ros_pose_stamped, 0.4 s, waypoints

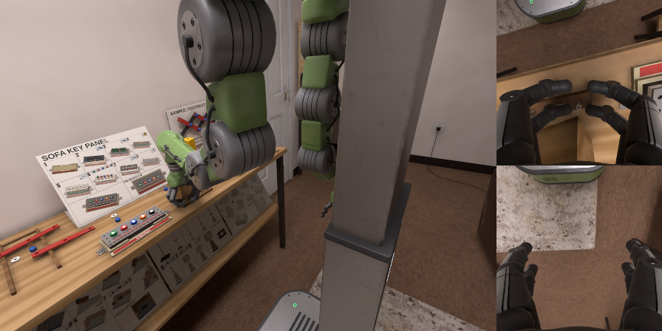R 66 -423 610, 0 0 -100, 100 -1 0, 126, tips 18 -74 147, 18 74 147, -18 74 147, -18 -74 147. L 509 81 839, -3 1 -100, 26 97 0, 18, tips 18 17 131, 18 -17 130, -18 -17 131, -18 17 131. Base. Camera -181 475 1330, 60 -68 -43, -78 -62 -9
right_pose: {position: {x: 0.0656, y: -0.4225, z: 0.6096}, orientation: {x: 0.709, y: 0.705, z: -0.003, w: 0.000}}
right_gripper: {position: 0.1261}
right_thumb: {thumb_x: 0.0184, thumb_y: -0.0739, thumb_z: 0.1467}
right_index: {index_x: 0.0184, index_y: 0.0737, index_z: 0.1467}
right_middle: {middle_x: -0.0184, middle_y: 0.0737, middle_z: 0.1467}
right_ring: {ring_x: -0.0184, ring_y: -0.0737, ring_z: 0.1467}
left_pose: {position: {x: 0.5093, y: 0.0813, z: 0.8387}, orientation: {x: -0.129, y: -0.991, z: -0.003, w: 0.018}}
left_gripper: {position: 0.0178}
left_thumb: {thumb_x: 0.0185, thumb_y: 0.0169, thumb_z: 0.1306}
left_index: {index_x: 0.0184, index_y: -0.0168, index_z: 0.1305}
left_middle: {middle_x: -0.0184, middle_y: -0.0167, middle_z: 0.1306}
left_ring: {ring_x: -0.0184, ring_y: 0.0165, ring_z: 0.1305}
base: {forward: 0.0000, left: 0.0000, turn_left: 0.000}

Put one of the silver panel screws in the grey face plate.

right_pose: {position: {x: 0.0655, y: -0.4225, z: 0.6096}, orientation: {x: 0.709, y: 0.705, z: -0.003, w: 0.001}}
right_index: {index_x: 0.0184, index_y: 0.0736, index_z: 0.1467}
right_middle: {middle_x: -0.0184, middle_y: 0.0736, middle_z: 0.1467}
right_ring: {ring_x: -0.0184, ring_y: -0.0736, ring_z: 0.1467}
left_pose: {position: {x: 0.5090, y: 0.0813, z: 0.8390}, orientation: {x: -0.129, y: -0.991, z: -0.003, w: 0.017}}
left_gripper: {position: 0.0065}
left_thumb: {thumb_x: 0.0185, thumb_y: 0.0109, thumb_z: 0.1306}
left_index: {index_x: 0.0184, index_y: -0.0109, index_z: 0.1305}
left_middle: {middle_x: -0.0184, middle_y: -0.0108, middle_z: 0.1306}
left_ring: {ring_x: -0.0184, ring_y: 0.0106, ring_z: 0.1306}
base: {forward: 0.0000, left: 0.0001, turn_left: 0.000}
